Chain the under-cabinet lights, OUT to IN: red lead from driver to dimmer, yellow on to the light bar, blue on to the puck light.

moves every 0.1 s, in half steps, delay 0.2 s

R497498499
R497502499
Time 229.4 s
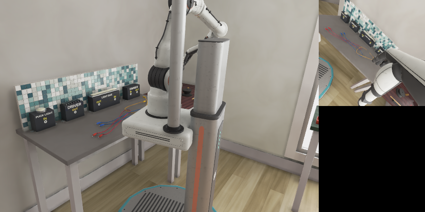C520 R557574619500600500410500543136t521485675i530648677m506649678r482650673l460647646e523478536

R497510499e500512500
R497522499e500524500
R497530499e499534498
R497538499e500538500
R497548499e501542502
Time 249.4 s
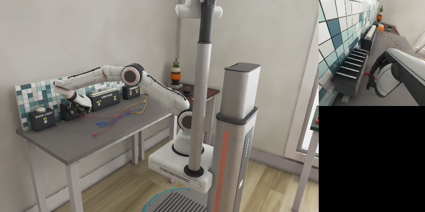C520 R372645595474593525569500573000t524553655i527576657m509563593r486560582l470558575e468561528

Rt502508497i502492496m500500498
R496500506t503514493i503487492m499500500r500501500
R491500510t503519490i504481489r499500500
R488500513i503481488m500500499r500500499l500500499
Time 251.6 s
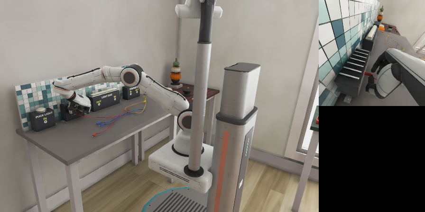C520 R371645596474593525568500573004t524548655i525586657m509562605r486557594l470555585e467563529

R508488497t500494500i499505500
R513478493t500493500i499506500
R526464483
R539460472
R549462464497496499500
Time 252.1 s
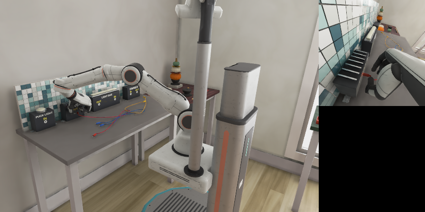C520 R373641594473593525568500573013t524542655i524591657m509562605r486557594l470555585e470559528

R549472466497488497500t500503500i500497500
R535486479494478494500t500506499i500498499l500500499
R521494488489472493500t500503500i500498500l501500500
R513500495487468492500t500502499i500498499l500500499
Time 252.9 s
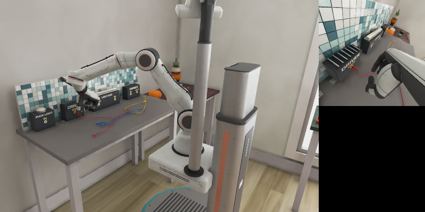C520 R385636584475597503537507593000t525551652i526583654m509562601r486557590l470556581e488540525

R513498493490466497500m499500503r500500503l500500503
R513498493491466499500t499494502m500500503r500500503
R513500493493466498500m500500502r500500501l500500501
R512500492494464500500
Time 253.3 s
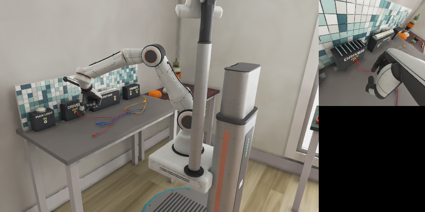C520 R387636582478597492515512598007t524546655i525587656m509561604r486557593l470556583e495536526

R512500492494464502500
R514500491494464502500
R514500491497466503500
R515500488499466504500
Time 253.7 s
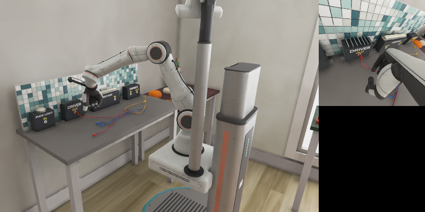C520 R389637580482597482488516598008t524545654i525588656m509561605r486557594l469556584e501533526

R516502486499466504500
R516502486500464506500
R518502485500464506500
R520502484503466508500
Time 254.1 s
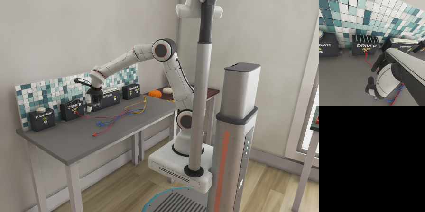C520 R392638577484596477462515591008t524545654i525588656m509561605r486557594l469556584e507530526

R521502480505466509500
R524502477505466509500
R526502476507466508500
R530504470509466507500
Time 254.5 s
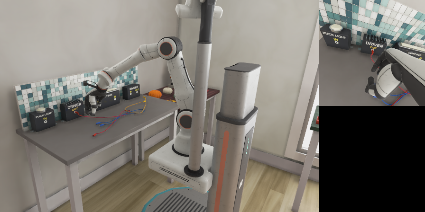C520 R396638572485596477438509578008t524545654i525588656m509561605r486557594l469556584e514528525

R534506465508468506500
R537506461503468501500
R539508461496470499500
R539510461490472501500
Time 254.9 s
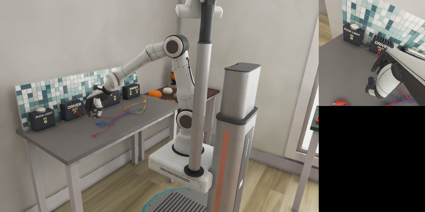C520 R403640566487597479421503561008t524545654i525588656m509561605r486557594l469556584e521525522

R535508467485476505500
R532508472481480507500
R532508476482482510500
R531510479483484512500
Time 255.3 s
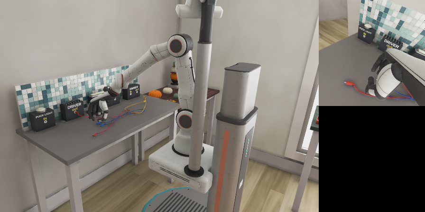C520 R411642558489595470411504545008t524545654i525588656m509561605r486557594l469556584e524525522

R521506486487490511500
R514504491490494508500
R507502495495496504500
hold
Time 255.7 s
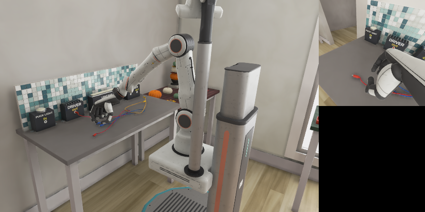C520 R415643554485591460407501537008t524545654i525588656m509561605r486557594l469556584e525525523

hold
hold
R500502494
R497508484500496500500
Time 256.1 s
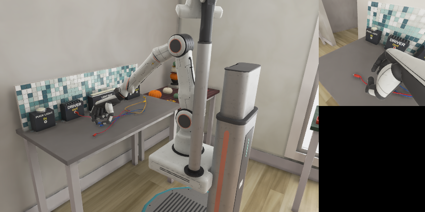C520 R415644554485590460407501537008t524545654i525588656m509561605r486557594l469556584e524525523

R489516470500494500500
R485524458500492500500
R488526460500492500500
R489524470501494502500
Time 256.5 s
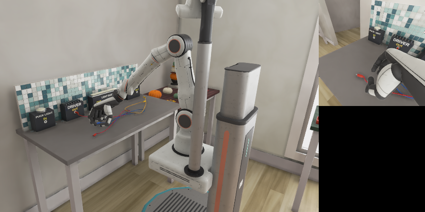C520 R413647548487590459405501533008t524545654i525588656m509561605r486557594l469556584e522525524

R493524481499496503500
R499524490498498501500
R501518497
R502514499
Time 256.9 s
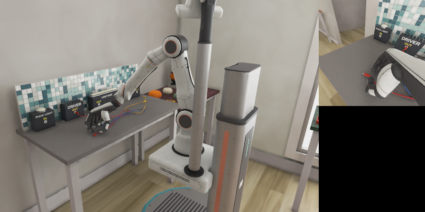C520 R412653543488590458404501529008t524545654i525588656m509561605r486557594l469556584e518527526

R501508502
hold
R502500499
Rt500504500i500498500
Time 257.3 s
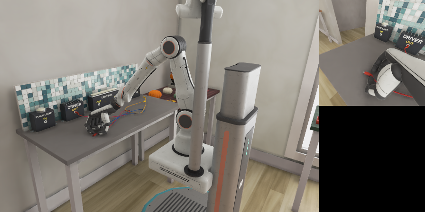C520 R412655543488590458404501529008t524545654i525588656m509561605r486557594l469556584e516527526

Rt500506500i501496500
Ri501496500
Ri500496500
Rt500502500i500496500
Ri500496500
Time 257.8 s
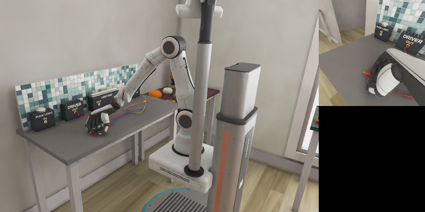C520 R412655543488590458404501529001t525550654i526584656m509561605r486557594l469556584e516527526

Rt499503500i500495500
Ri500495500
Rt500503500i501495500
Rt500503500i500499500
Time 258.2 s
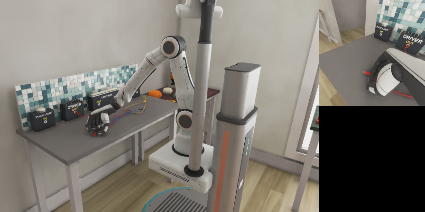C520 R412655543488590458404501529000t524553654i526579657m509561605r486557594l469556584e516527526

Rt500504501i500501500
Rt500500499i500498499
Rt500502498i501495498m500501498r500500498l501500498
Rt500504497i501492496m500499495r500500496l501501496
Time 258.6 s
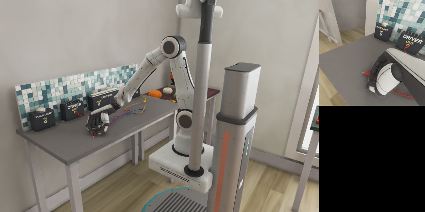C520 R412655543488590458404501529000t525554654i526578657m509561605r486557594l469556584e516527526

Ri501493497m500500495r500500496
Rt500503499i500496498m500500495r500500496l501501496
Rt500502499m500500495r500500496l500501497
Rt500503499i501496498m500500496r500500496l500501497
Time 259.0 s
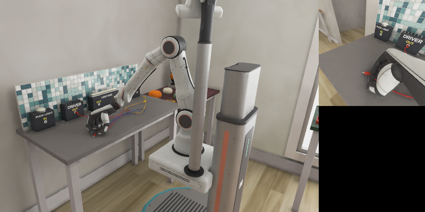C520 R412655543488590458404501529000t525554654i526577657m509562599r486557589l470557580e516527526

Rt500504499i501495498m500500496r500501496l500501497
Rt500503499i501496498m500501496r500501496l500501497
R504490499t500504498i501495497m500501496l500501497
R506478500t500505498i501494497m500501497r499501497l500501497
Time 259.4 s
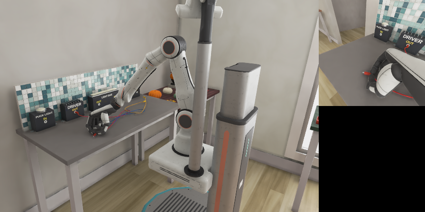C520 R412655543488590458404501529000t525554654i526577657m509562593r486558583l469558575e516527526

R510462509502504499500t500503499i500496498m500501498r499502498
R514454523501510497500m500501500r499502499l501500500
R524464549500520494500m500500501r500501501l501499502
R532480573500530489500t501504498i501496498l501499501
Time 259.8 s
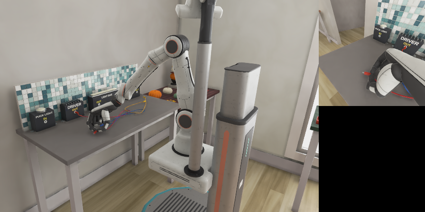C520 R413648545487590459406501533000t524553655i526577657m509563591r486559581l469559573e522525523

R534492585502534489500t501505498i501495498m500500499r500501499
R536494589504534488500i501494497l500501499
R537496593504536488500t500506497r500501498
R534496592502536489500t500507497i501493496m500501499l500501499
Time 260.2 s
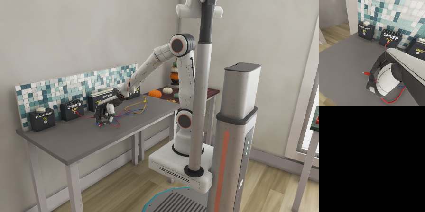C520 R420646563485592463417508555000t525553655i526577657m509563590r486560581l469559574e527524522

R535496594502536489500t501507497
R537496593503536490500r499501499
R537496593504536492500
R538496595504536492500
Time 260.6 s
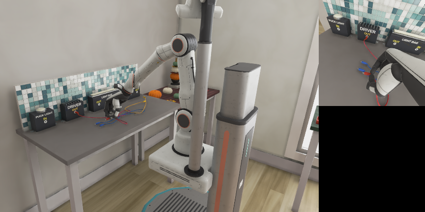C520 R429645585481593469438513577000t524554655i526577657m509564589r486561580l469560573e528524523

R538496595504538494500
R538496595502538495500
R538496595501536497500
R540496596503538497500
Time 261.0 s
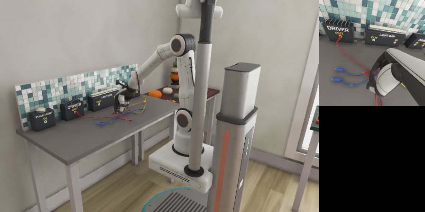C520 R435644603477594474459514590000t524554655i526577657m509564589r485561580l469560573e527525527

R539496594503538497500
R537496593504538499500
R540498596504538499500
R539496594504538499500
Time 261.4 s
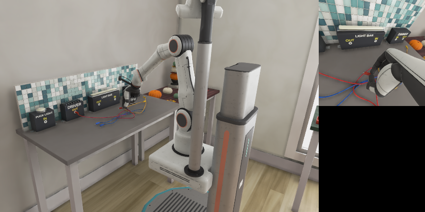C520 R444643627470594483489514598000t525554655i526577657m509564589r485561580l469560573e525526532

R537496593506538500500
R538496590508538499500
R537498589508538499500
R537498589509538501500
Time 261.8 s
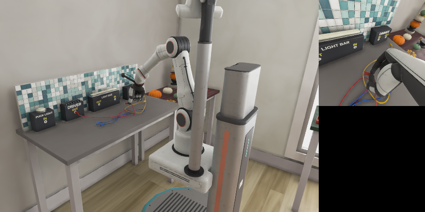C520 R451643645467594493513512598000t525554655i526577657m509564589r485561580l469560573e522529540

R536498589511538500500
R537498589511536500500
R536498589513536502500
R535498587513538502500
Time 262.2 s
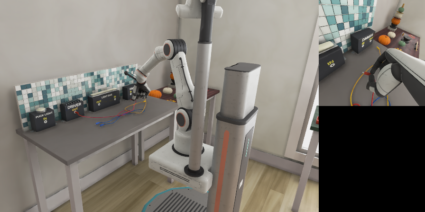C520 R459643665465594507539508592000t525554655i526577657m509564589r485561580l469560573e519533548

R525500584511536500500
R514502582511530500500
R491506571508520499500
R473508556506512500500
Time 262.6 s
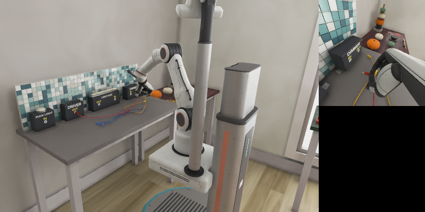C520 R464643684468592522560502580000t525554655i526577657m509564589r485561580l469560573e514540559

R468506535504506499500
R475504519
R488500508
hold
